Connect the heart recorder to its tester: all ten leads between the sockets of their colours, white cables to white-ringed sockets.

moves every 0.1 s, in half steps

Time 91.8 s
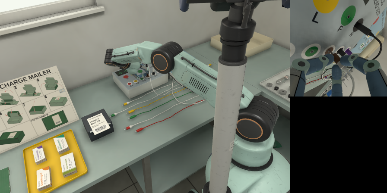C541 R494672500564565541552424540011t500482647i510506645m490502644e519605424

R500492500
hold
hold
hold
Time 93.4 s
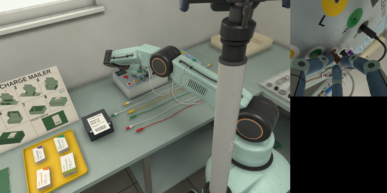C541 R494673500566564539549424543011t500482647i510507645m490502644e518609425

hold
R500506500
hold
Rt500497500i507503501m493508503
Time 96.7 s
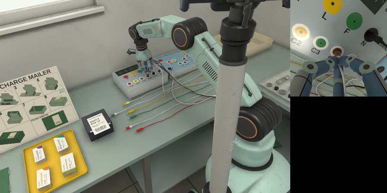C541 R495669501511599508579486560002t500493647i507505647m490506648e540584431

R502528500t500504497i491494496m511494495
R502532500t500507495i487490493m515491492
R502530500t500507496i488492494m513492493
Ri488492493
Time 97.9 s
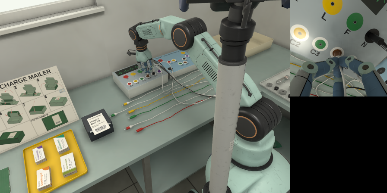C541 R495670501512599508579486560000t500494646i506503647m491504648e539585431

R502496498i493496497
Rt500504498i493496496m509496495
Rt500504498
Rm508496496
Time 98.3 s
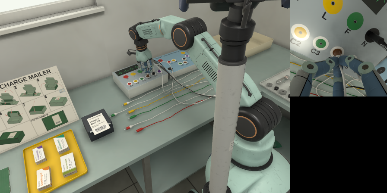C541 R495670501512599507579486560001t500493646i507504648m491504648e540584431

Ri493496496
R500498500t500500499i496499497m504499497
R500494500t500493500i504503498m497502498
R500480500t500488500i509506499m493505499
R498460496498502502500t500489500i509506499m492505499
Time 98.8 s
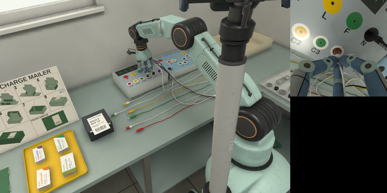C541 R495668501512599507579486560008t500487646i510506646m489506646e540584430

R488448477493502509500
R476444454489502517500m497502500
R460456425484504525500
R448476402479504534500
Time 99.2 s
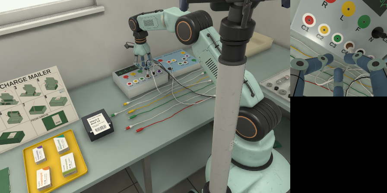C541 R490657491500600500581500559023t500481646i517510646m483509646e543575425

R443500392475504536500
R443520392475506538500
R444536394475506538500
R446546396475506538500
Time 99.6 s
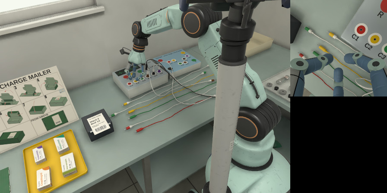C541 R477660467473595483578532553023t500480646i517510646m483509646e546566418

R448554404475504536500
R453562411477504536500
R458572423478504532500
R467576434480504528500
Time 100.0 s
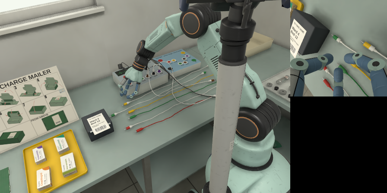C541 R467670449452583470570556544023t500480646i517510646m483509646e544567418

R474574450486504523500
R483562467489504517500
R493536483495502510500
R498514494498500504500
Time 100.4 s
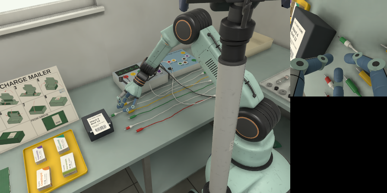C541 R462684440440571464561570536023t500480646i517510646m483509646e540574421

R500502500
hold
hold
hold
R478514502500498500500t500502499i498499499m503499499
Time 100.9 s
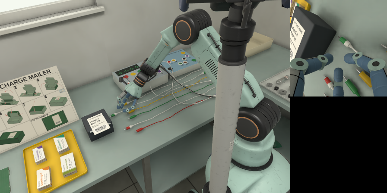C541 R462684440440571464561570536023t500480646i517510646m483509646e540574422

R458526503t500508497i490494495m511494495
R452532506500498500500t500503499i496498498m504498498
R456530505500498502500t500508496i489494494m511494494
R474528502500498502500t500499501i501501501m499500501
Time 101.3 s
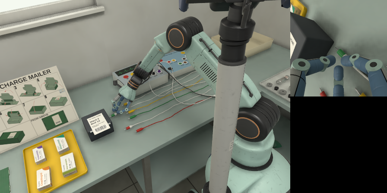C541 R453690440440571462560571537009t500486644i511506643m490506643e534582424

R490524501t500505498i494497498m506496497
R496522500t500496502i504502503m496502503
R498520498t500495502i506504504m493505504
R498518498t500494503i508507505m492509505
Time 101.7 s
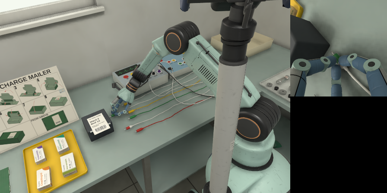C541 R451694440440570462559571538007t500487644i510503643m490501642e532586425

Rt500497502i506507504m493509504
Ri506508504m495508503
Ri506509505m495509504
Ri489496497m512497498
Ri483494492m518494492
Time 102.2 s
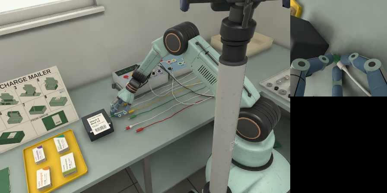C541 R451695440440570462559571538015t500482647i513505645m486505645e532586425

Ri484494491m517495491
Ri485498492m514499492
Ri486500493m514501493
Ri486501494
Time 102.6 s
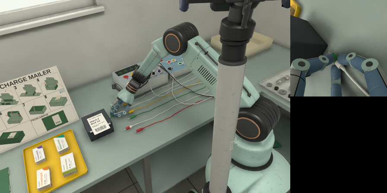C541 R451696440440571462560571538011t500482647i511500644m488500644e531587425

Rm514501494
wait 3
R500494500
R500488500
R500482500
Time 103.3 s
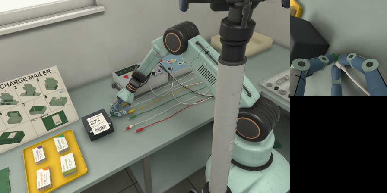C541 R451695440440571462560571538011t500482647i511502644m488502645e532586425

R500478500
R500472500
R500470500
R500482500
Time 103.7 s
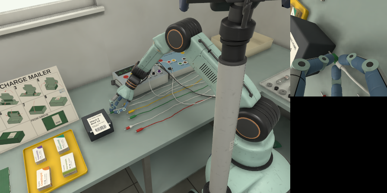C541 R451688440440571462560571538011t500482647i511502644m488502645e533582423

hold
hold
R507476511509498487500
R514452525518498475500
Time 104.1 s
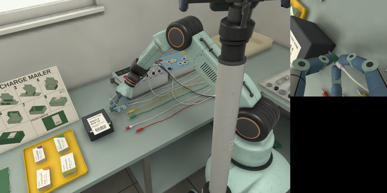C541 R452685442445576465563565541011t500482647i511502644m488502645e534580422

R521436534525498464500
R525432540529498458500
R528430548532498453500
R528432552532498451500
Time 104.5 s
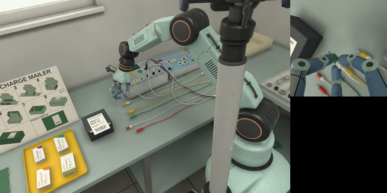C541 R458671452472594483578533553011t500482647i511502644m488502645e536571415

R530440556532500451500
R535448559534500451500
R537460563534498451500
R539470567534498451500
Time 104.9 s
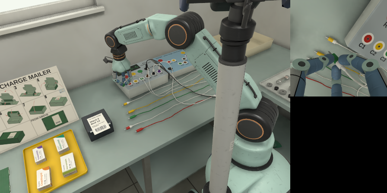C541 R466661464502600504582496557011t500482647i511502644m488502645e532573412

R542482571532498451500
R546494575532498451500
R548504578534498451500
R548510578532496451500
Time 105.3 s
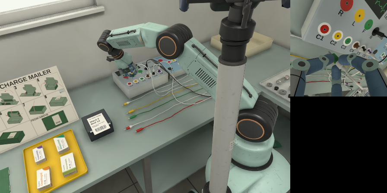C541 R477659483538587531571451551011t500482647i511502644m488502645e525584415

R544522573529498456500
R539536563525498462500
R525542540516498477500
R513538515507498489500
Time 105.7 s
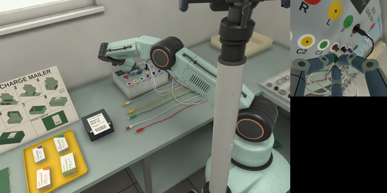C541 R485665495555571543557430542011t500482647i511502644m488502645e519597419

R506524504
hold
hold
hold
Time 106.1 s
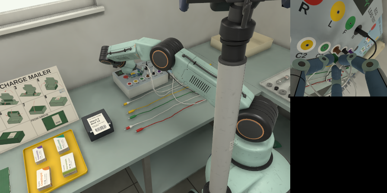C541 R485667495556570544557429542011t500482647i511502644m488502645e519599420

hold
hold
hold
hold
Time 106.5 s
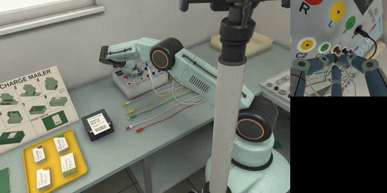C541 R485667495556570544557429542011t500482647i511502644m488502645e519599420

hold
hold
hold
R502510500500500498500
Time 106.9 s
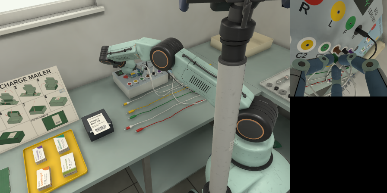C541 R485667495556570544557429542011t500482647i511502644m488502645e519599420

R502518500498500496500
R502518500
R500512500
R502510498
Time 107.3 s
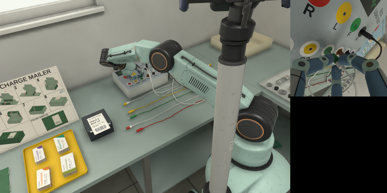C541 R486671495557570543555429543011t500482647i511502644m488502645e518601420

R500510500
hold
hold
hold
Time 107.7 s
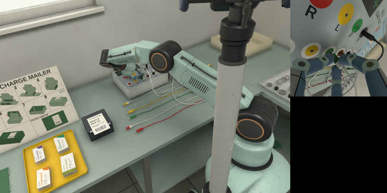C541 R485672495557570543555429543011t500482647i511503644m488502645e518601420

hold
hold
R500506500
R500510498
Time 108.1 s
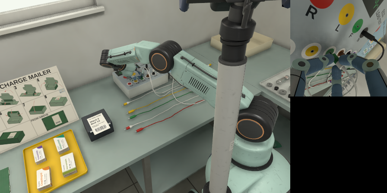C541 R486672495557570543555429543011t500482647i511503645m488503645e518602420

R498512498
R498512500
R500508500
R500506500
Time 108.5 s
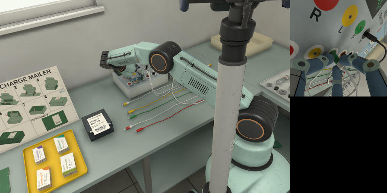C541 R485674494557570543555428543012t500482647i511504645m488504645e517602420

hold
hold
R502504500i493498497m507499497
R502500500498500502500i500499500m500499500
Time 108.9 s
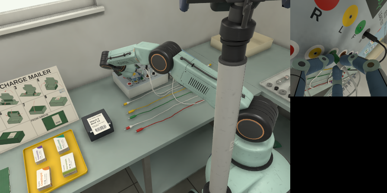C541 R485674494557570543555428543012t500482647i511505645m488504645e517602420

R502494502489500515500t500498500i502501500m498501500
R504490504480500528500t500497500i502502500m498502500
R506486504475500534500
R506484504473500534500t500499500i501501500m499501500
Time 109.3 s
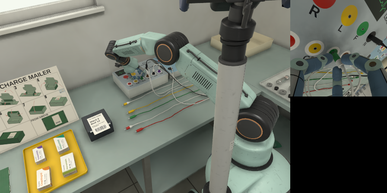C541 R486672494544583534566444551017t500480647i513506645m486505645e523594422

R506484504473502536500
R506486504473502536500
R506486504473500536500i502502500m498502500
R506488504475500534500i503503501m498503501
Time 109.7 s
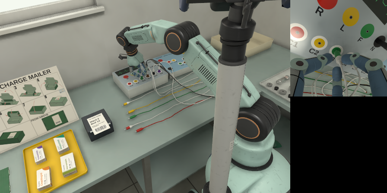C541 R486669495520597515577475559018t500480647i514506645m485505645e532586426

R504492504484500521500i503503501m498504501
R500498502
Ri501502501m499502501
hold
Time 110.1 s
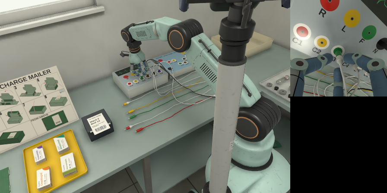C541 R486668495511599508579486560023t500480647i517510646m483509646e536585427

hold
Ri501500500
Rm500501500
Rt500505500i496497500m505498500
R500496502
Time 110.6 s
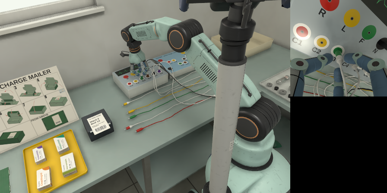C541 R486668495511599508579486560023t500480647i517510647m483510647e536585427

R500494504t500505500
Rt500505500i495497500m505497500
Rt500505500i495498500m505497500
Rt500505500i495497500m505497500
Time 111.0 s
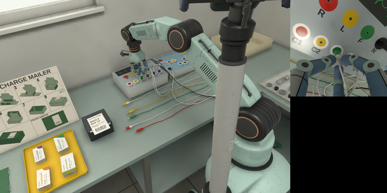C541 R486668495511599508579486560011t500486647i512507647m488507647e536585428

Rt500505500i495497500m505497500
R500506500t500505500i495497500m505497500
R500512500t500505500i499500500m506497500
R500518500t500502499i497498498m504498498
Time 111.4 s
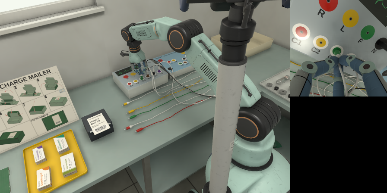C541 R486668495511599508579486560002t500492647i509505648m492504648e536585428

R500522500t500505497i491495495m509495495
R500524500500500500500t500508496i486492493m513492492
R500526500t500510495i484491492m515491491
R500526500
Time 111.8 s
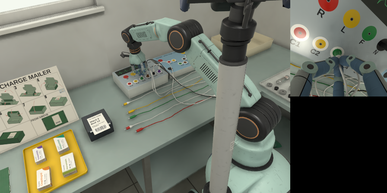C541 R486670495511599509579486560000t500493646i508505647m493504648e535585428

R500532500
hold
hold
R500522500t500508496i487493493m512493493
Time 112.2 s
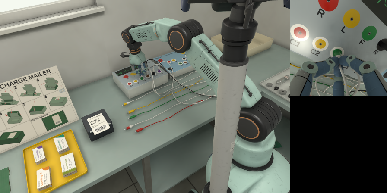C541 R486670495511599510579485560000t500494646i508505647m493504647e535585428

R500514500t500507497i489494494m511494494
R500504500t500506497i490494495m510494495
R500496500m509495495
R500496500t500505498i491495496
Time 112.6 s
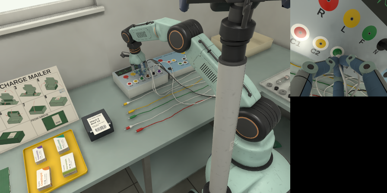C541 R486670495511599509579486560001t500493647i509504648m493504648e536585428

R500496500m509495496
Rt500505498i491496496
Rm508496496
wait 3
R498494500t500501498i495498496m504499496
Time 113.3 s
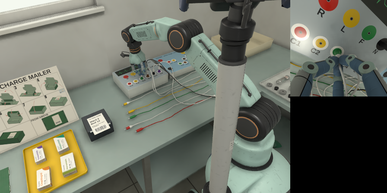C541 R486669495511599509579486560001t500493647i509504648m492504649e536585428

R500480500t500494499i503502498m497503498
R500462498498500502500t500489499i508505498m492506498
R503444482495502510500t500488500i509506499m491506499
R507440459489504517500t500493500i507505500
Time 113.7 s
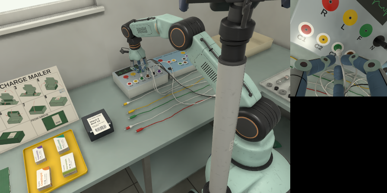C541 R486664495510599507579488560012t500485646i512506646m488507646e538581426

R510456427482508529500m496502500
R512480401475510540500m499501500
R515506388472512546500
R515530388470512549500
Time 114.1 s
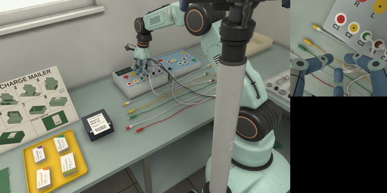C541 R488656474481598491582521554023t500481646i517510646m483510646e550563417

R514548391470512547500
R514558397471512544500
R513564409475510542500
R510568421477508538500
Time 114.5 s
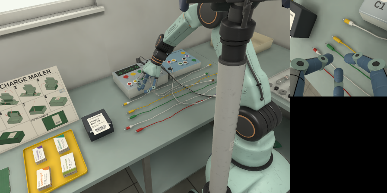C541 R490667452449583476573556539023t500481646i517510646m483510646e558557413

R507564441482508529500
R505554461487506519500
R504532478493502511500
hold
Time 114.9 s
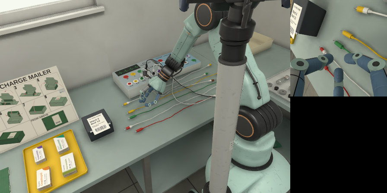C541 R491678442436571471564570530023t500481646i517510646m483510646e557562419

R500502500
hold
R496504498
R479518490t500504498i495497497m506496497
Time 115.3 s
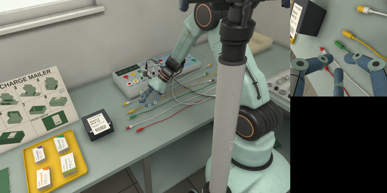C541 R491678442436571470564571530023t500481646i517510646m483510646e556562419

R460534481t500502500i498499500m502499500
R452544478498502500500t500506498i493496497m507496497
R452544480t500511495i486492493m514492492
R459542483t500498501i502501501m498501501
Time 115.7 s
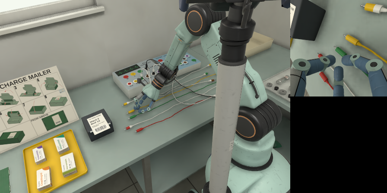C541 R483686438436571470564571529013t500485645i513507644m488507645e549568422

R467538487i505503504
R481530489t500493504
R492522497
R498518498
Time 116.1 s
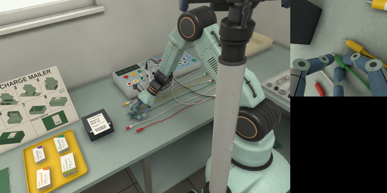C541 R477694436436571470565571529018t500482647i515509647m485508646e544573424

R500516498i501500500
R500514498
Ri501505501m499504502
Ri502506502
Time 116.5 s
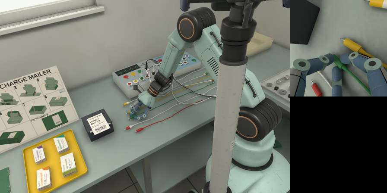C541 R477695436436571470564571529015t500482647i514504645m486504645e544574424

Ri502507502m498507503
Ri488498498m512497498
Ri482495492m518495492
Rm516496492
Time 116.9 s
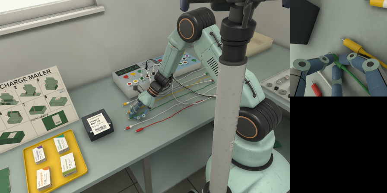C541 R477696436436571470564571529012t500482647i512502645m488502645e543574424

Ri486500493m514500493
hold
hold
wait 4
R500496500
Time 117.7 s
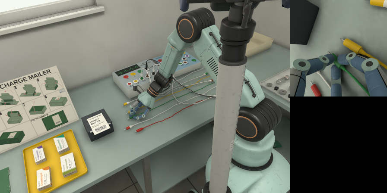C541 R477696436436571470564571529011t500483647i511500644m489501644e543574424

R502490500
R502482500
R502476502
R500472502
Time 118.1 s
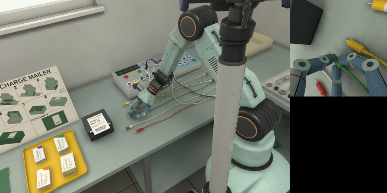C541 R477692436436571470564571529011t500483647i511502644m489502644e545572423

R500472500
R500482500
R500492500
hold
